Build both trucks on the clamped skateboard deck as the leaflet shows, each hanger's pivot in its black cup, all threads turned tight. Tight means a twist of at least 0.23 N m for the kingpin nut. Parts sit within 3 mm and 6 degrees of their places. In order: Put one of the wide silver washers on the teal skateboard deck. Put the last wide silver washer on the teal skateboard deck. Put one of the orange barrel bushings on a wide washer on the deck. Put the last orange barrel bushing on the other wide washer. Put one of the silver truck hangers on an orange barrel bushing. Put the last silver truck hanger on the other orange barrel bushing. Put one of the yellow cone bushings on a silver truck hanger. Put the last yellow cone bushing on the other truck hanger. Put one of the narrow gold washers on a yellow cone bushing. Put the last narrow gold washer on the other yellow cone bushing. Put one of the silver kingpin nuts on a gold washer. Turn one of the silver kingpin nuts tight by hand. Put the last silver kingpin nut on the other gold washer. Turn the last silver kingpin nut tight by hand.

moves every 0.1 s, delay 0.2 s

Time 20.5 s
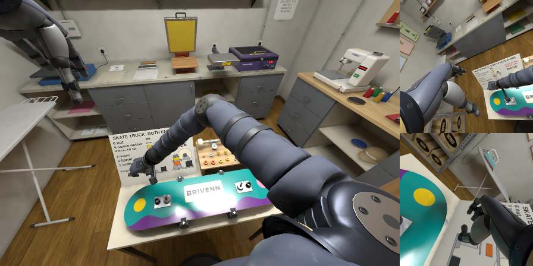C545 R428666344492597521403497476018t517524607i517570608m507543574r490540566l478539559e506561331 L441532317500600500546500411096t515512623i521394624m504394625r487393622l472396602e392507246

R499512502501489499500
R499517501500493500500
R498519501500498500500
R498514500e501517496
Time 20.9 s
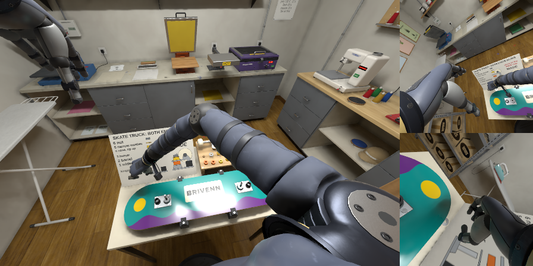C545 R426672344490597522409500460018t517524607i517570608m507543574r490540566l478539559e504569329 L441532317500600500546500411096t515512623i521394624m504394625r487393622l472396602e392507246

R499507500e503511499
R500502501e503505500
Re502501500
hold
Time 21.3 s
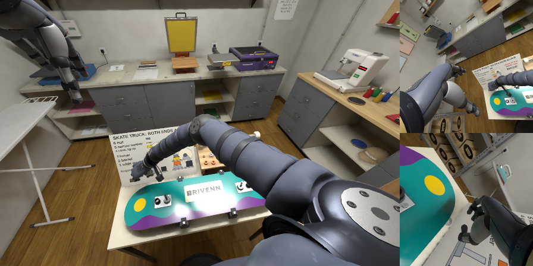C545 R426677345490597522409500459018t517524607i517570608m507543574r490540566l478539559e505575328 L441532317500600500546500411096t515512623i521394624m504394625r487393622l472396602e392507246

hold
hold
R500502500 L500502500
R500509500e501509500 L500509500e500509500
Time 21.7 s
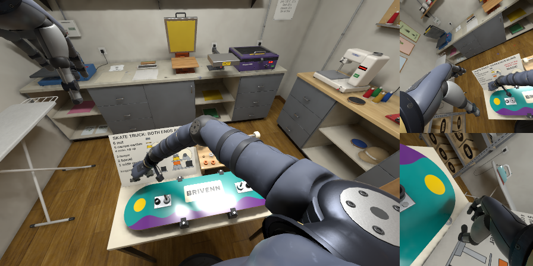C545 R426677345490597522409500459018t517524607i517570608m507543574r490540566l478539559e505575328 L441532317500600500546500411096t515512623i521394624m504394625r487393622l472396602e392507246

R500517500e501518501 L501517500e500518500
R500523500e501523500 L500523500e500523500
R500524501e500524499 L500524500e499523500
R500523500e500523499 L500523500e499522500
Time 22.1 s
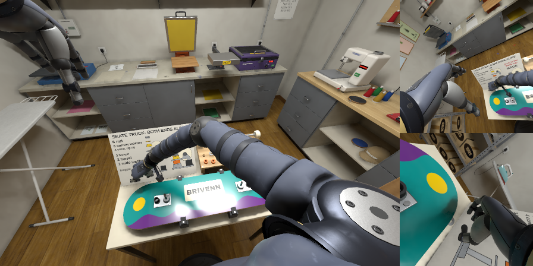C545 R426677345490597522409500459018t517524607i517570608m507543574r490540566l478539559e505577328 L441533317500600500546500411096t515512623i521394624m504394625r487393622l472396602e392509246

R500517500e500517501 L500517500e501519500
R500509499e500509502 L500509499e502512499
L501502499
hold
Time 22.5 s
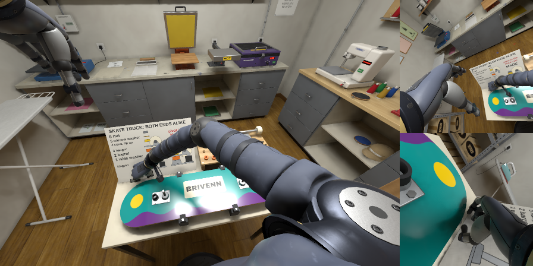C545 R426677345490597521409500459018t517524607i517570608m507543574r490540566l478539559e505575328 L441533317500600500546500411096t515512623i521394624m504394625r487393622l472396602e392508246

hold
hold
R500507499498500499500
R500513498497500498500e498517493
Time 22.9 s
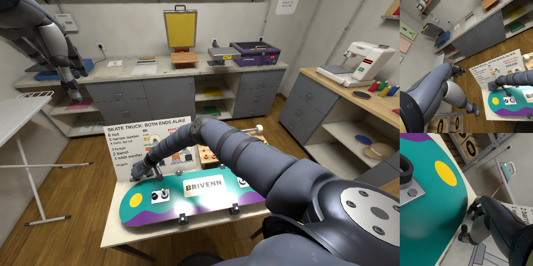C545 R426677345490597522409500459018t517524607i517570608m507543574r490540566l478539559e505575328 L441532317500600500546500411096t515512623i521394624m504394625r487393622l472396602e392507246

R500512499498500499500
R501507500499500500500
R501504500
R500504501
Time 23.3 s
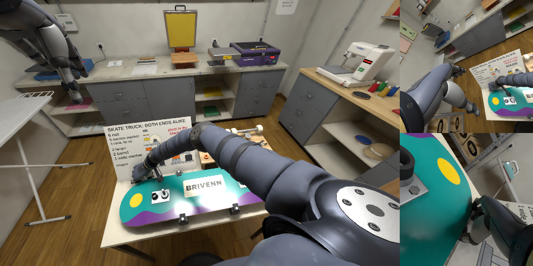C545 R426681344492598518409500459018t517524607i517570608m507543574r490540566l479539559e505581326 L441533317500600500546500411096t515512623i521394624m504394625r487393622l472396602e392507246

hold
hold
hold
R501502500501500501500t500505499i500495500e506504503
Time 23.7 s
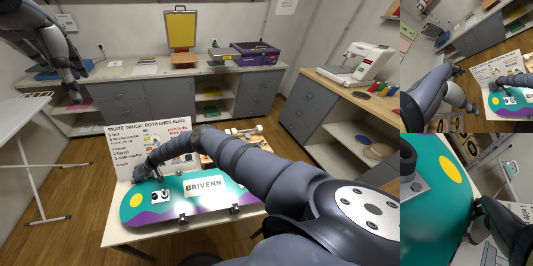C545 R426682344491598519409500459018t517524607i517569607m507543574r490540566l479539559e504582326 L441532317500600500546500411096t515512623i521394624m504394625r487393622l472396602e392507246

R501502500502499503500
R501501500t500505500
Ri500496501
Rt500498500i500500501
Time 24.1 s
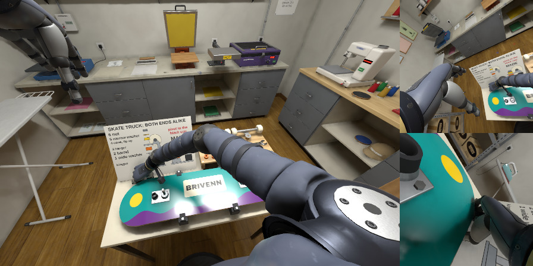C545 R426682344489597520409498458011t517528606i517565607m507543574r490540566l479539559e507582327 L441532317500600500546500411096t515512623i521394624m504394625r487393622l472396602e392507246

Rt500499499i500498499m500500499r500500499l500500499
R500502500t500503498i501495498m500500497r500500497l501500497
hold
Rm500500497r500500497l501501497
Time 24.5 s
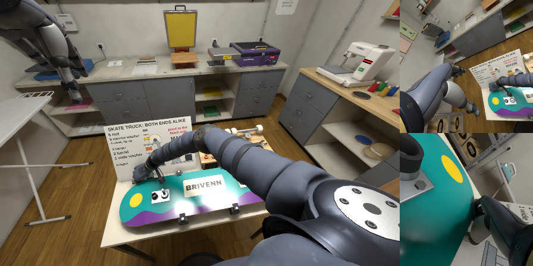C545 R426682344489597520409498458012t517527606i518564607m507543573r490540565l479539558e507582327 L441532317500600500546500411096t515512623i521394624m504394625r487393622l472396602e392507246

Rm500500497r500500497l501501497
Rm500500497
Rm500500497r500500497l500500498
R500500500
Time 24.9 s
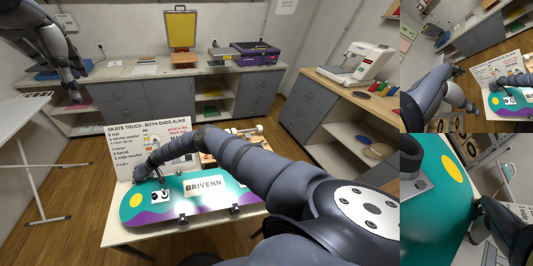C545 R426682344489597520409498458011t517528606i518565607m507543568r490540561l479540554e507582327 L441532317500600500546500411096t515512623i521394624m504394625r487393622l472396602e392507246

R500499500m500500497r500501498l500501499
R500498500
R500496500e504497502
R500493500m500501499r499501499l500501499e505496504
R501491500e505493505
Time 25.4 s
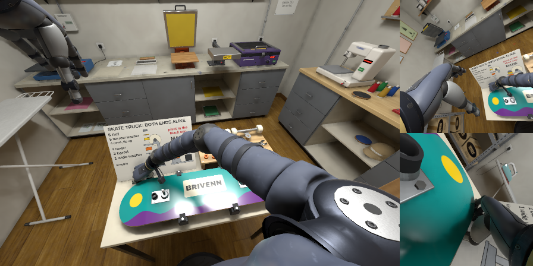C545 R426681344489597520409498458011t517528606i518565608m507543565r490541558l479541553e508582327 L441532317500600500546500411096t515512623i521394624m504394625r487393622l472396602e392507246

R500489500e504491505
R500490500e503491504
R500494500e502493502
Re501498501
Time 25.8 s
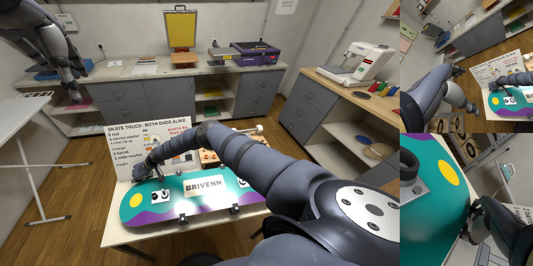C545 R426677344489597520409498458011t517528606i518565608m507544564r490542558l478541552e509578330 L441532317500600500546500411096t515512623i521394624m504394625r487393622l472396602e392507246

hold
hold
R500499500
R500494500e500494500 L500495500e500495500
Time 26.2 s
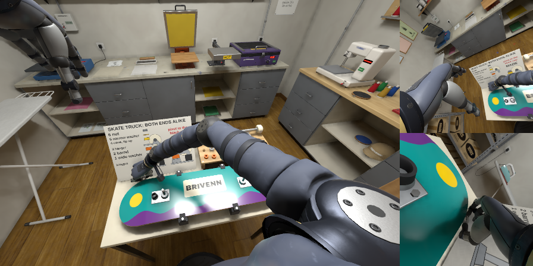C545 R426676344489597520409498458011t517528606i518565608m507544564r490542558l478541552e509578330 L441532317500600500546500411096t515512623i521394624m504394625r487393622l472396602e392507246

R500486500e500486500 L500486500e500487500
R500479500e501479501 L501479499e500481500
R501476499e501476502 L501476499e501479500
R501477500e501477501 L501477499e501479500
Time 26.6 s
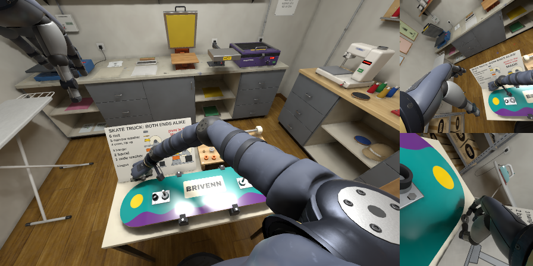C545 R426676344489597520409498458011t517528606i518565608m507544564r490542558l478541552e510577330 L441531317500600500546500411096t515512623i521394624m504394625r487393622l472396602e393507246

R500480500e500480500 L500480500e500480500
R500486500e499486498 L500486500e498482500
R500494499e499494497 L499494500e498489500
hold
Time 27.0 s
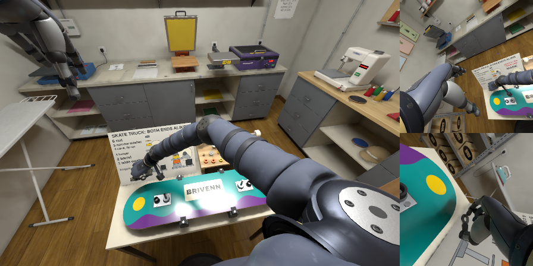C545 R426675344489597520409498458011t517528606i518565608m507544564r490542558l478541552e509577330 L441531317500600500546500411096t515512623i521394624m504394625r487393622l472396602e392507246

L500500500
hold
R500499501
R500497500
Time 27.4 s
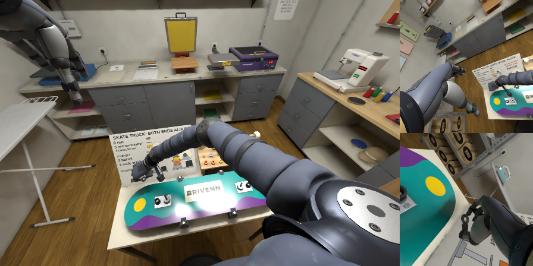C545 R426677344489597520409498458011t517528606i518565608m507544564r490542558l478541552e510578330 L441533317500600500546500411096t515512623i521394624m504394625r487393622l472396602e392507246

R500489500500501500500
R500479500500505500500
R501473497500515500500
R503472494499523501500
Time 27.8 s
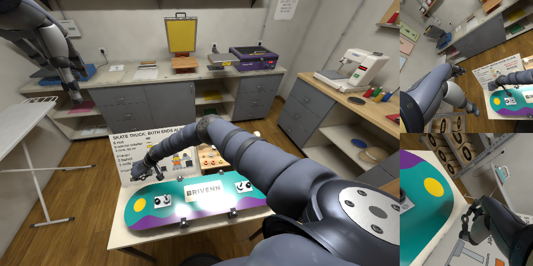C545 R426672344489597521408498461011t517528606i518565608m507544564r490542558l478541552e510572331 L441532317500600500546500411096t515512623i521394624m504394625r487393622l472396602e392507246

R506478495499522501500
R507487496499517500500e492474497
R507491495499514499500e498483499 Le500500500
R508491495499514499500e501485500
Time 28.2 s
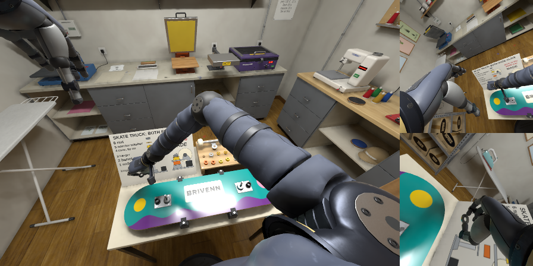C545 R428663342494597522400496491011t517528606i518565608m507544564r490542558l478541552e506556332 L441532317500600500546500411096t515512623i521394624m504394625r487393622l472396602e392507246

R510490493499517500500e503486501
R516491488499523500500e509494505
R521493484499529500500e518508510
R523496482499531500500e524520512
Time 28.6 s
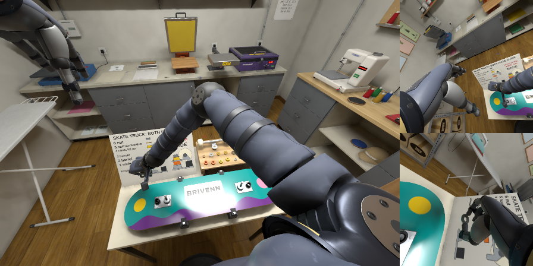C545 R433659339501598521402497519011t517528606i518565608m507544564r490542558l478541552e508551333 L441533317500600500546500411096t515512623i521394624m504394625r487393622l472396602e392507246

R524499482498531500500e523531510
R523500483499531500500e520537506
R523501483499531500500e518543502
R523500483499531500500e517546498
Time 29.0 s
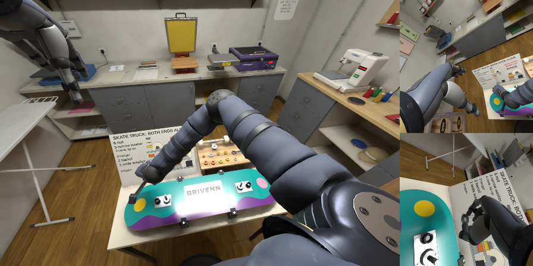C545 R444657331509598516421498561011t517528606i518565608m507544564r490542558l478541552e518563337 L441532317500600500546500411096t515512623i521394624m504394625r487393622l472396602e392507246

R524501483499531500500e512543494
R524501484499531500500
R521500485499528500500
R518500486499522500500
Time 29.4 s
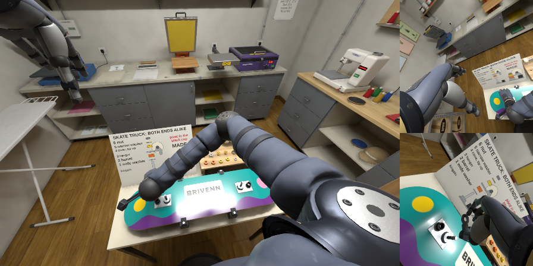C545 R455657323515599508458499591011t517528606i518565608m507544564r490542558l478541552e524580335 L441532317500600500546500411096t515512623i521394624m504394625r487393622l472396602e392507246

R513501490500516500500
R508501494500509500500
R504501497500504500500
hold
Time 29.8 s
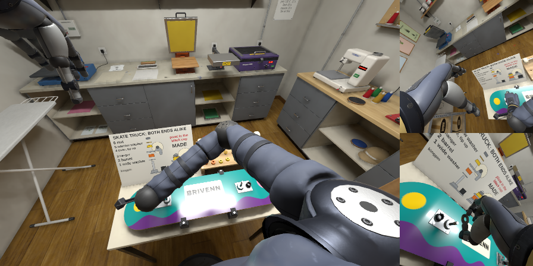C545 R461657318515599503481500598011t517528606i518565608m507544564r490542558l478541552e524585333 L441532317500600500546500411096t515512623i521394624m504394625r487393622l472396602e392507246

R499500500500500499500
hold
hold
hold
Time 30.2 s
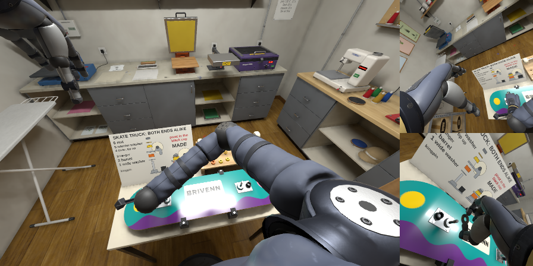C545 R462658318516599503482500598011t518528606i518565608m507544564r490542558l478541552e523585333 L441532317500600500546500411096t515512623i521394624m504394625r487393622l472396602e392507246

hold
R501508499
R501517499e499506497
R501517499e498505497
R500513499
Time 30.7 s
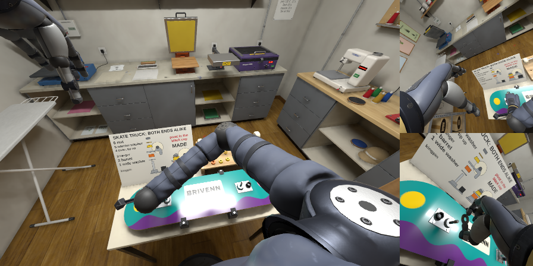C545 R462660318516599503482500598011t517528606i518565608m507544564r490542558l478541552e523587332 L441532317500600500546500411096t515512623i521394624m504394625r487393622l472396602e392507246

R500509500
R500506500 L500500500
R500505500500500501500
R500505500
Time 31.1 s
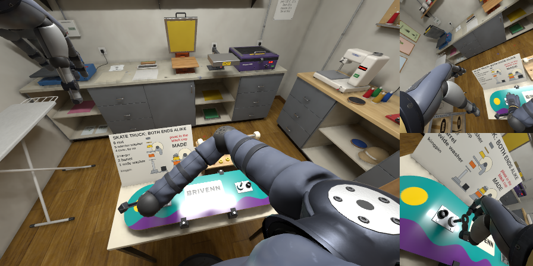C545 R462665318516599503482500598011t518528606i518565608m507544564r490542558l478541552e523589331 L441532317500600500546500411096t515512623i521394624m504394625r487393622l472396602e392507246

R501503500
hold
R500500500
hold
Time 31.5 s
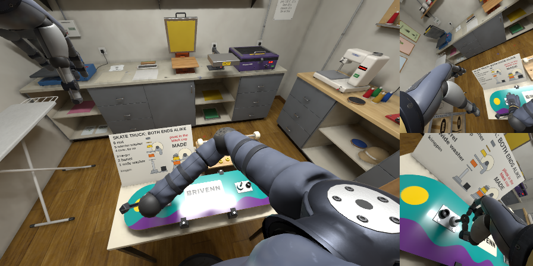C545 R462667318516599503482500598011t517528606i518565608m507544564r490542558l478541552e523590331 L441532317500600500546500411096t515512623i521394624m504394625r487393622l472396602e392507246

hold
R500503500500500502500
R501506500499500505500t499502499i501495497r500501499
R501510500499500507500
R501513500499500508500
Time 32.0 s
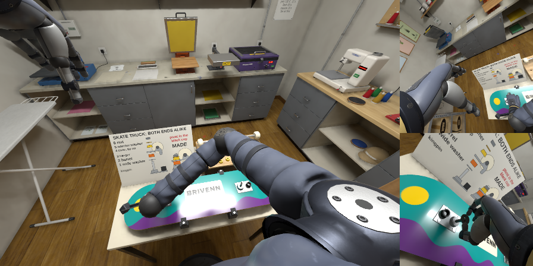C545 R462668318513599502482500598011t517528607i518565608m507544564r490542558l478541552e524591331 L441532317500600500546500411096t515512623i521394624m504394625r487393622l472396602e392507246

R501515500499500505500
R500516500499500503500
R500514500e499505497
R500509499
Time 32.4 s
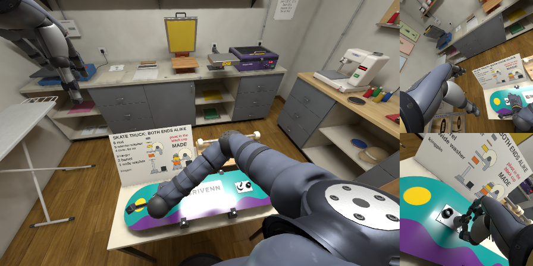C545 R461674318505600501482500598012t517528607i518564607m507544564r490542557l478541552e528594330 L441532317500600500546500411096t515512623i521394624m504394625r487393622l472396602e392507246

R499504500
hold
hold
Rt500502499i500497499
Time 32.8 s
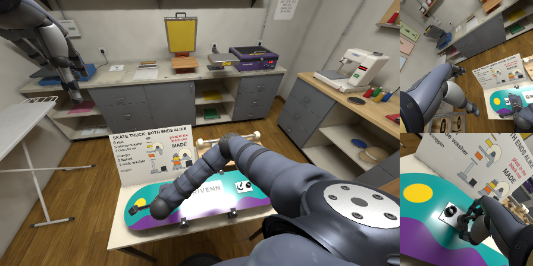C545 R462677318504600500482500598012t517528607i518564607m507544564r490542557l478541552e527595330 L441532317500600500546500411096t515512623i521394624m504394625r487393622l472396602e392507246

Rt500501500i500499500
Rt500499500i500501500
Rt500497500i500502500
Rt500496500i500504500
